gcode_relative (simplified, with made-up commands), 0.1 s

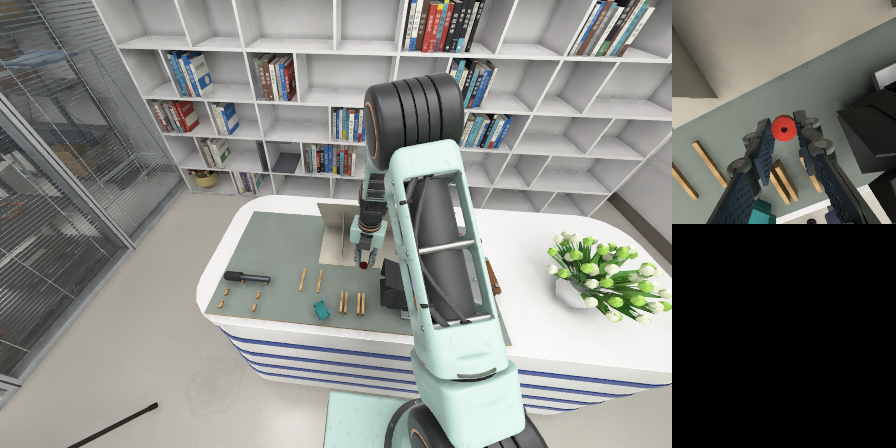R 502 105 99, 1 0 -100, -19 -98 0, 24. Base. Camera 0 144 787, 69 7 -72, 11 -99 0

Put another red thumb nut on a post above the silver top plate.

G91 G1 X0.1 Y-0.5 Z23.2 A0.0 B0.0 C0.4 S13.7
